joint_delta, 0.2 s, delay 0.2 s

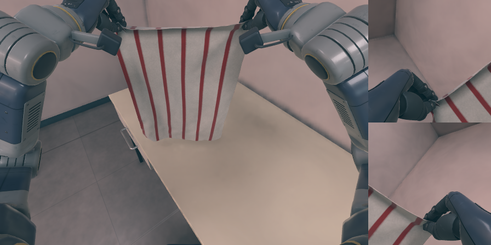R joints 41 81 -44 117 32 -78 42, 546 -145 1325, 76 12 -64, 63 11 77, 0, tips 15 45 124, 22 51 126, 6 52 126, -12 47 122, -28 49 109. L joints 35 73 -36 117 30 -80 33, 546 151 1323, 75 -14 -64, -63 11 -77, 0, tips 14 -43 123, 23 -51 126, 3 -52 128, -13 -47 121, -28 -49 109. Torso joints 606. Base. Head 0 48. Camera 112 0 1466, 67 0 -74, 0 -100 0

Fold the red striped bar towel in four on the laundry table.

R513421455520444549495500t506539475i496475487m498486493r500500500l500501500 L513425463519451545489500t507463477i496526487m503516491r500500500l500499500 E500500
